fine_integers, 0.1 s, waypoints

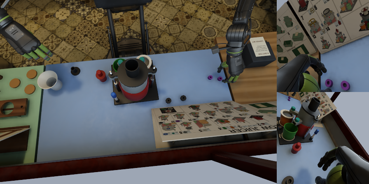R 360 -338 1013, 1 1 -100, 76 64 1, 21, tips 15 29 124, 24 65 125, 6 65 125, -10 40 66, -21 39 59. L 482 452 821, 0 0 -100, -95 -30 0, 39, tips 15 -20 124, 24 -73 125, 7 -74 125, -10 -40 66, -21 -39 59. Base. Camera 722 1 1513, -29 2 -96, 13 99 -2
36016,-33841,101309,13228,28459,122,2064,1527,2898,12395,2429,6471,12549,640,6454,12549,-956,4035,6565,-2110,3861,5938,48216,45179,82088,25304,-18556,12,3851,1489,-2006,12445,2366,-7334,12524,656,-7381,12513,-973,-4037,6604,-2120,-3924,5930,0,0,0

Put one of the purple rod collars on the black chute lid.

36043,-33927,101279,13232,28466,137,2166,1522,2896,12391,2441,6524,12560,642,6448,12552,-962,4035,6555,-2082,3862,5939,48220,46293,81190,25319,-18584,44,3830,1530,-2065,12449,2364,-7289,12577,654,-7386,12510,-979,-4008,6688,-2080,-3845,5936,3,-10,-3
